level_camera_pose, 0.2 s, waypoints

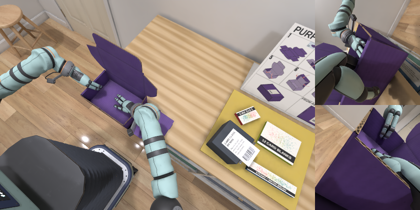R -126 659 233, -12 99 6, -66 -13 74, 24, tips 47 87 62, 23 120 82, 4 129 86. L -271 602 336, 35 92 18, -81 19 56, 22, tips 13 -22 104, 18 -57 105, 4 -57 105. Base. Camera 1440, 1 93 38, 100 -1 0
R469665308488599506434487574024t500500500i500500500m500500500 L432651334535592518419519556022t500500500i500500500m500500500 B500500500

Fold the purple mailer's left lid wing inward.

R468668308489599503433491573009m505483514 L433648334529595506419522554022m500499500
